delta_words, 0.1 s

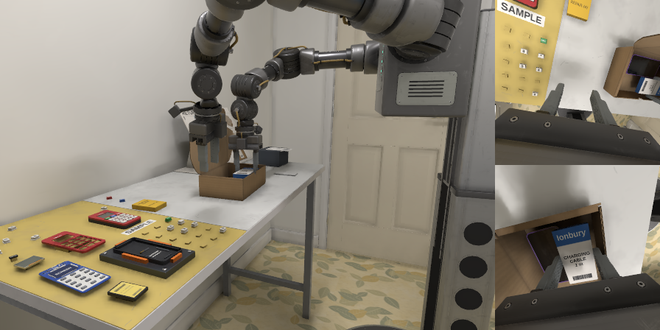R -4 243 1125, 3 100 -1, 94 -3 -35, 57. L -100 162 836, -2 97 23, 36 -21 91, 50. Base. Camera 308, 0 20 98, 100 0 0

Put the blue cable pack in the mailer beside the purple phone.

R right 4 down 25 tipaway 0 close 2 L away 1
